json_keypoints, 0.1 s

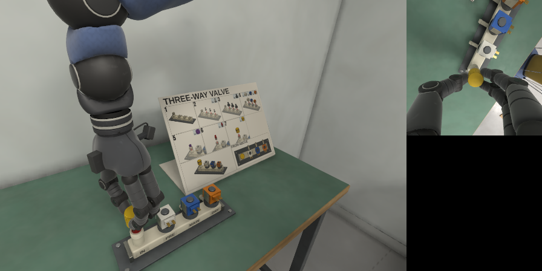R 713 28 120, -3 -1 -100, -98 -19 3, 22, tips 0 -22 176, 15 22 178, -15 22 177. Base. Camera 412 152 439, 60 -66 -45, -73 -68 2
{"arm": {"points": [716.5, 28.6, 240.2, 733.3, 31.6, 119.6, 692.4, 23.6, 121.0], "thumb": [0.0, -22.4, 175.6], "index": [15.2, 21.9, 177.7], "middle": [-15.2, 21.7, 177.3]}, "base": [0.0, 0.0, 0.000]}

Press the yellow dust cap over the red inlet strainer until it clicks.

{"arm": {"points": [716.7, 30.7, 236.1, 725.4, 30.4, 115.6, 698.9, 25.2, 116.7], "thumb": [0.0, -0.3, 166.6], "index": [15.2, 2.9, 171.0], "middle": [-15.2, 3.9, 170.5]}}
